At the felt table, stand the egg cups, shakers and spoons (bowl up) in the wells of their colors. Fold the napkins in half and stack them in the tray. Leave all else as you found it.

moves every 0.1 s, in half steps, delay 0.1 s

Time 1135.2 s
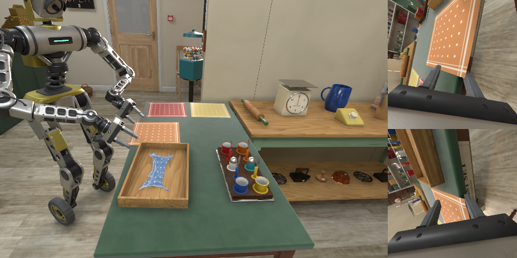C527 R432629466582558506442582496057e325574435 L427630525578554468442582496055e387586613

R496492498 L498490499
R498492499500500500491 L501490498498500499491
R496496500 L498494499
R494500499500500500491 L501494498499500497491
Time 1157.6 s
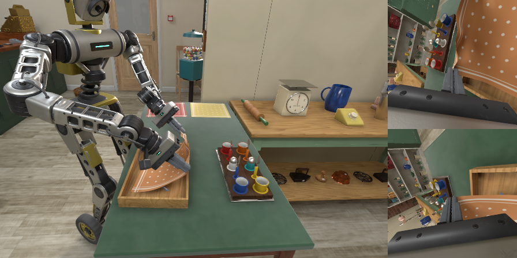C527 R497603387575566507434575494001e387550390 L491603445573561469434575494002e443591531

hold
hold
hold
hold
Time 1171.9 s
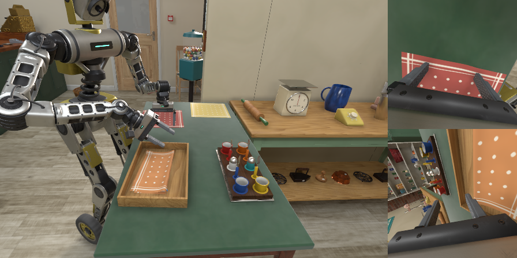C527 R477604433582557505443582496061e373561390 L460632518501599488400500492108e421596582

L496502463
L496504468
L498504471
L497504477
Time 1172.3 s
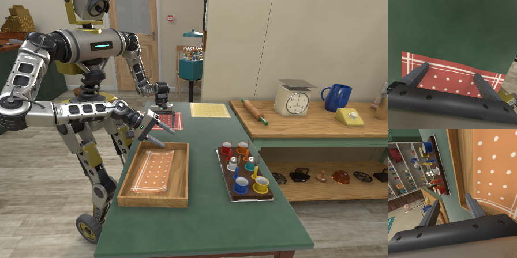C527 R477604433582557505443582496061e373561390 L459632510501599489400500492108e423598576

L499502482
L498502488
hold
hold
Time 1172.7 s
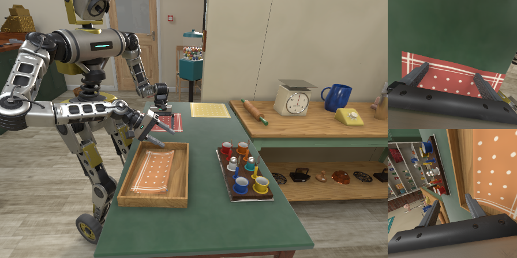C527 R477604433582557506443582496061e373561390 L459632506501599489400500492108e424599572

hold
L500504500
hold
L501506498
L500506496
L500506491
L499506487
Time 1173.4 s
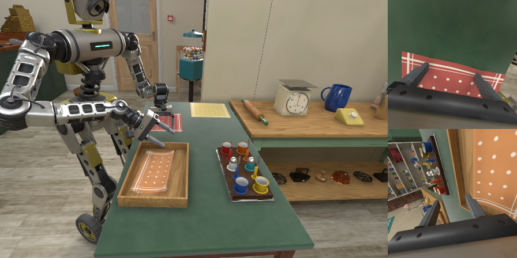C527 R477604433582557506443582496061e373561390 L459632505501599488400500492108e424599572

L498506484
L498506480
L497508477
L496508474
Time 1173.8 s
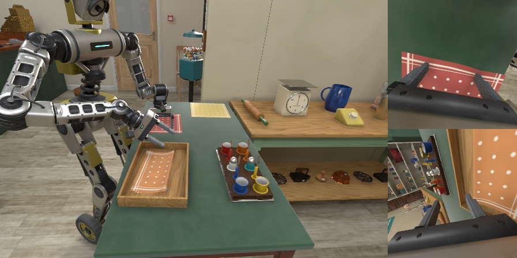C527 R477604433582557505443582496061e373561390 L458632502501599488400500492108e424600569

L497508472
L497508472
L497508472
L496508474
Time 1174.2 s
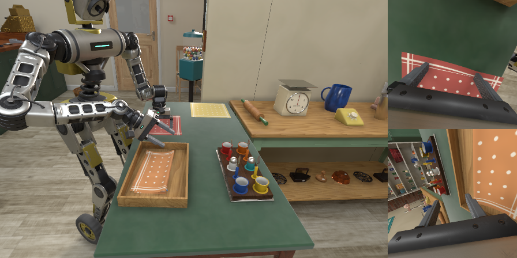C527 R477604433582557505443582496061e373561390 L458632496501599489400500492108e425600564

L498508475
L499506478
L499506482498500499500
L497508486
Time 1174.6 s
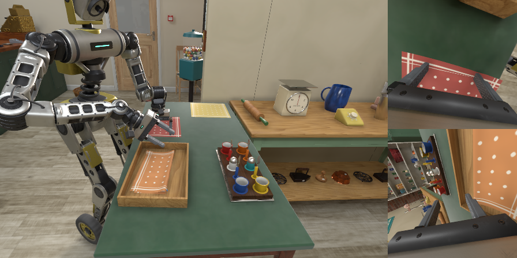C527 R477604433582557506443582496061e373561390 L457632491501599489400500492108e426600559

hold
L499508497
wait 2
L500506500
L498506499
L498504499
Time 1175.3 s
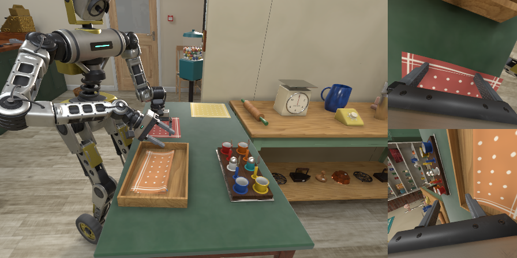C527 R477604433582557506443582496061e373561390 L457632490501599488400500492108e426601558

L496504500
L496504500
L494504499
L493504501
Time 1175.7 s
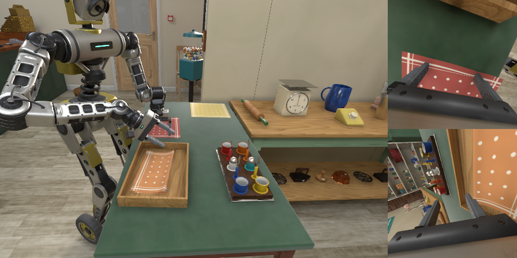C527 R477604433582557506443582496061e373561390 L456632489501599488400500492108e426601558

L493504501
hold
L497504503
hold
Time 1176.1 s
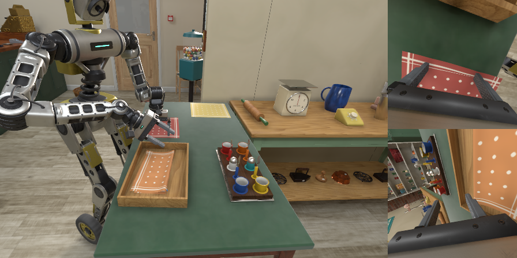C527 R477604433582557506443582496061e373561390 L455632489501599488400500492108e425601558

L497504501
hold
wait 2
L500492500
L499486502
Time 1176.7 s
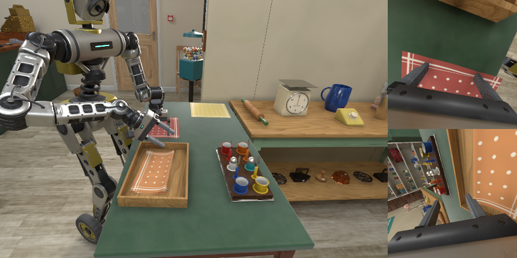C527 R477604433582557506443582496061e373561390 L455632489501599488400500492108e425601558

L499480502
L501478503
L502476501
L500478500
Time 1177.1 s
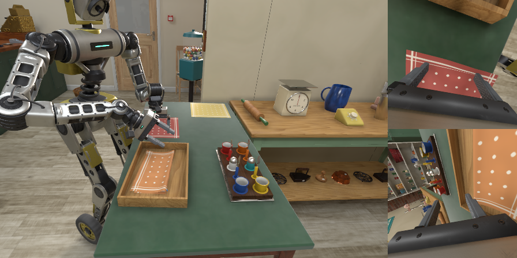C527 R477604433582557506443582496061e373561390 L455628490501599488400500492108e426601557

L500486500
L500496500
hold
hold
hold
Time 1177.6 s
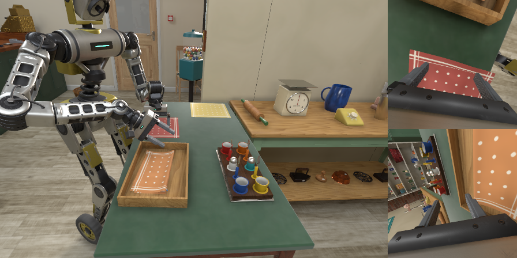C527 R477604433582557506443582496061e373561390 L455625490501599488400500492108e427600556

L506496502499502493500
L512490503497502486500
L517484507498502480500
L522482510496504474500
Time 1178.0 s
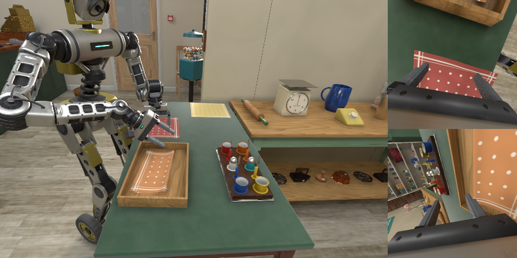C527 R477604433582557506443582496061e373561390 L456624490506599487400505493108e427600557

L525478509495506472500
L524478510496504470500
L526476511494504469500
L526476509494504469493
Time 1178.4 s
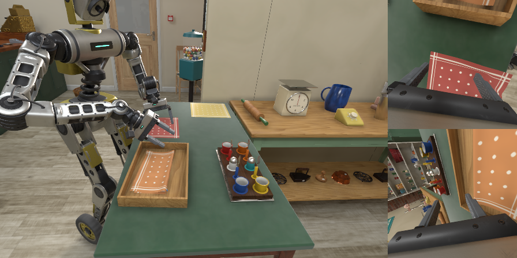C527 R477604433582557506443582496061e373561390 L462619492529594483404528496108e429599563

L525480509494504469500
L522484510496504470488
L520488509495504472500
L521490507493504471490
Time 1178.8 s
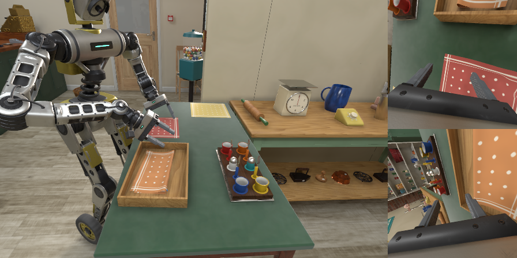C527 R477604433582557506443582496061e373561390 L467615494549585478413549497091e430598571

L521490507494506469500
L520490509496506470490
L520488509494504469500
L518490508494504469493
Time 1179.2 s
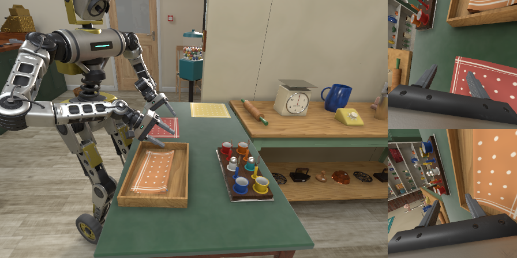C527 R477604433582557506443582496061e373561390 L471613496565571473426567498071e430596579

L517490507496504474500
L515492506496504479496
L511494505496502483500
L507496503498502488500
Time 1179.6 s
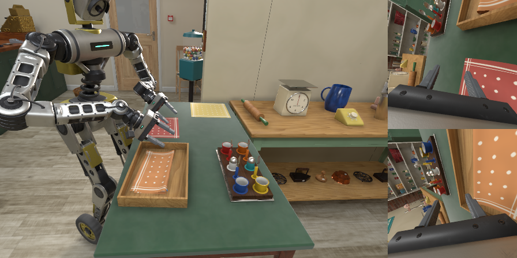C527 R477604433582557506443582496061e373561390 L475611497576557468440580497060e429593585

L504498502499500493500
L500500500499500497500
L500500500
hold
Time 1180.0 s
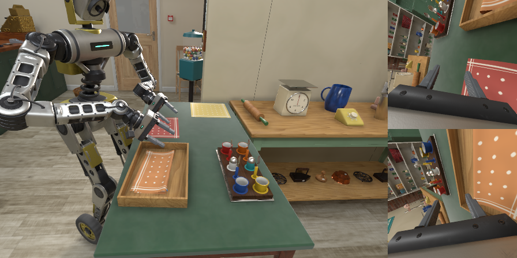C527 R477604433582557506443582496061e373561390 L475610498578553467443582496060e429592587

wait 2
B497500500
B489500500
B476500500
B463500500
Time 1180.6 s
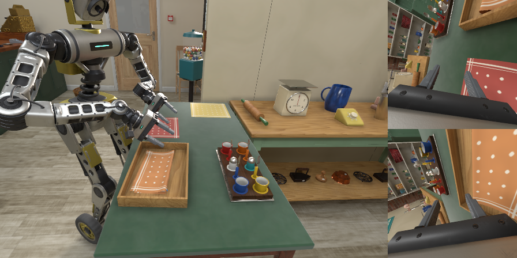C527 R476605433582557506443582496061e371561391 L474611498578553467443582497060e427592588

B452500501
B445500501
B439500501
B436500500
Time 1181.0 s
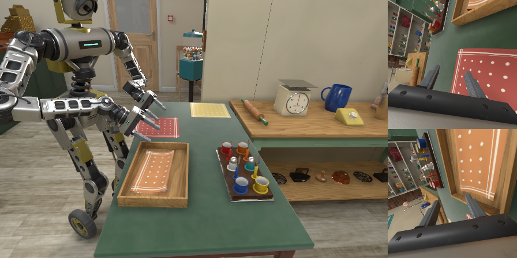C527 R459604442582557506443582496061e354561400 L457611507578553468443582496060e410592597

B435500500
B438500500
B443500501
B450500501
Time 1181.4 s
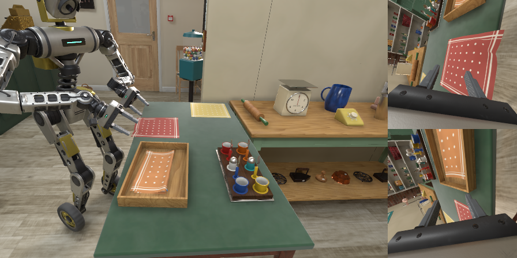C527 R434604455582557506443582496061e330561413 L432610520578553468443582496060e385592609

B459500500
B471500500
B484500500
hold
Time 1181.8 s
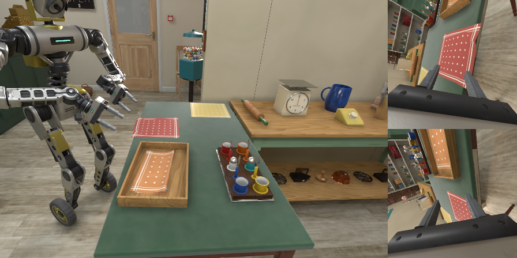C527 R418604464582557506443582496061e314561421 L416610529579553468443582496060e369592618

hold
hold
hold
hold
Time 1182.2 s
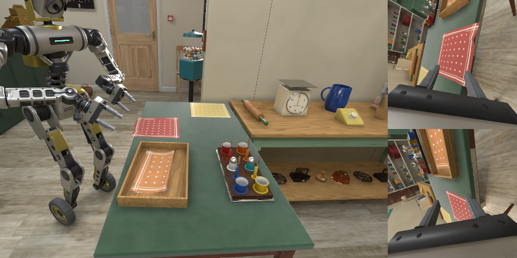C527 R417604464582557506443582496061e313561421 L415611529578553468443582496060e368592618

hold
R500510509 L500508504
R501522518 L499518508
R500536526 L499528513
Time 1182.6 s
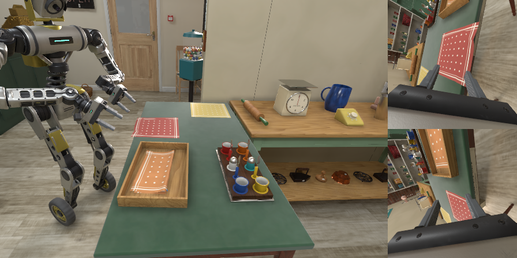C527 R417606465582557506443582496061e313562422 L415612530578553468443582496060e368592619

R501544533 L497534516
R501548538 L497538518
R501550538 L497540518
R501550538 L497540518
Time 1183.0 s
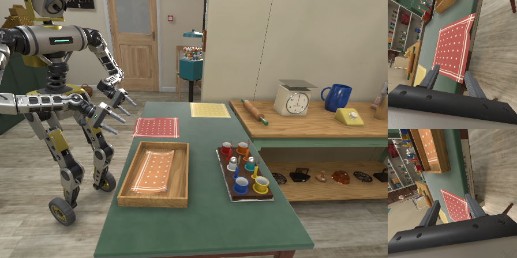C527 R417615473582557506443582496061e315569427 L415619533578553468443582496060e366591622

R500550539 L497538518
R500550539 L499538517
R506550537499502502500 L504536517
R518546534 L516534518
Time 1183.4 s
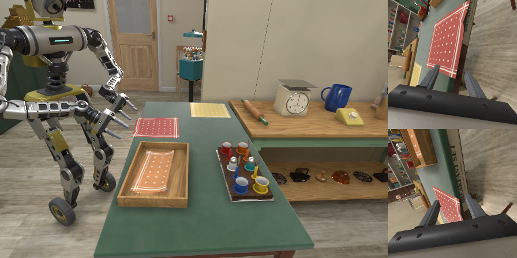C527 R418626481582557506443582496061e317577434 L414627537578553468443582496060e364589626

R531538529 L528532516
R538524519 L536522511
R541512507 L539512506
R534504502 L534504502
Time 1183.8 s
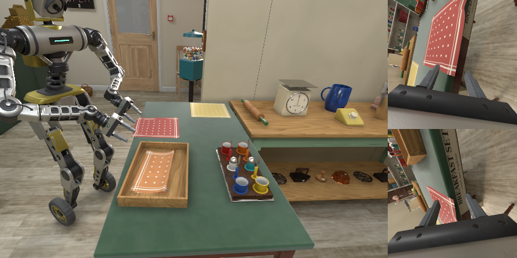C527 R425633486582558505443582496061e322583442 L420633540578553468443582496060e366588627

R523502501 L524502500
R513500501 L513500501
hold
hold
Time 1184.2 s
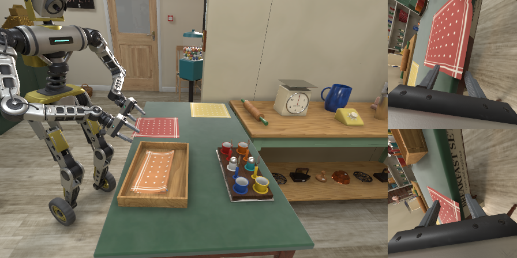C527 R429634486582558505442582496061e327582444 L425634540578553468443582496060e368587627

hold
R503496499 L501496498
R504492500 L503492499
R506488501 L506488501
R506486501 L506486501
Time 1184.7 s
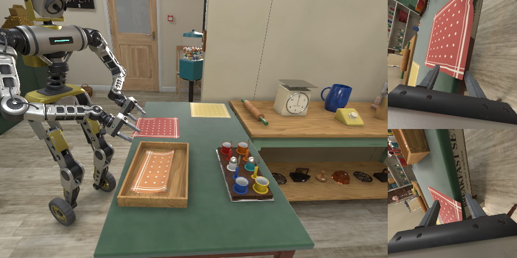C527 R430632486582558505442582496061e327582444 L425632540578553468443582496060e369587627

R506484501 L504484500
R504484500500500500495 L502484501500500500495
R500486500 L502486501
R497488501500500500490 L502486501500500500493
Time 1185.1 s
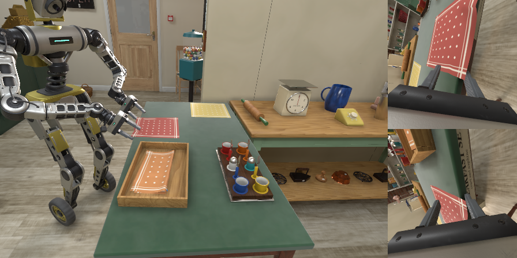C527 R431629486581558505442582496056e328581443 L426630540578553468443582496056e370586627

R496492498 L500488500
R498492499501500498491 L503488499499500497491
R496498498 L500492500
R494500499500500500492 L503492499499500497490
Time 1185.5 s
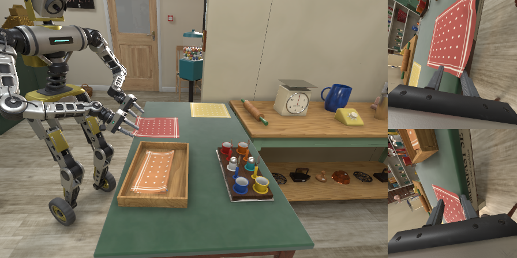C527 R430627486582557505443582496040e328580442 L425628540577554467442581496041e370586628

R494502499 L498498499e504498500
R493504501500500500491 L494504499501500498492
R493504501 L494504499
R494504499500500500492 L492506499500500500492
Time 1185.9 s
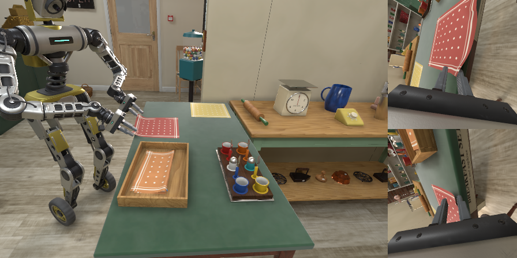C527 R429628486582557505443582496023e327580442 L424628540578553467443582496023e370586628

R494504499 L494506499
R496506500500500500494 L494506499500500500494
R496506498 L494506499
R496506498500500500492 L494506499499500502493
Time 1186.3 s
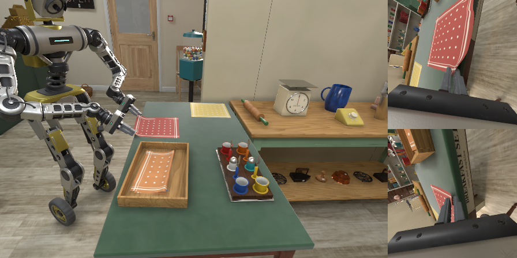C527 R427629486582557505443582496008e326581442 L423629540578553467443582496008e369586628

R494506499 L496506500
R494506499 L496504500500500500500
hold
L500502500
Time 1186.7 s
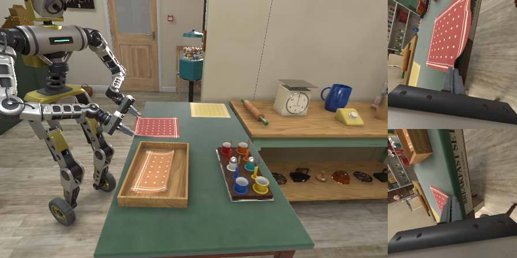C527 R426630486582557505443582496001e325582442 L422630540578553467443582496002e368586628

hold
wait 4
R502500501 L503500499
hold
hold
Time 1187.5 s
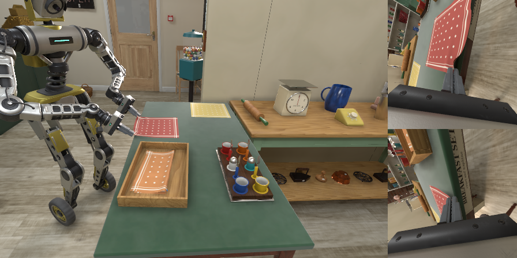C527 R426630486582557505443582496001e325582442 L422630540578553467443582496002e368587628

hold
hold
R503488499 L502488501
R504476500 L504476500501500498500
R509462500501500498500 L509464500
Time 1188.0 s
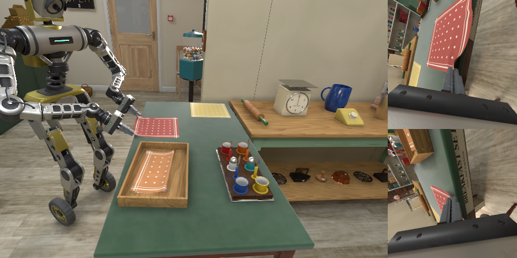C527 R427628486582557505443582496001e325581442 L423629540578553467443582496002e369586628

R512454498e513478484 L510454498501500498500
R512450497499500497500e516476483 L512448498
R512448497499500497500 L512448497500500496500
R512448497502500496500 L513448495
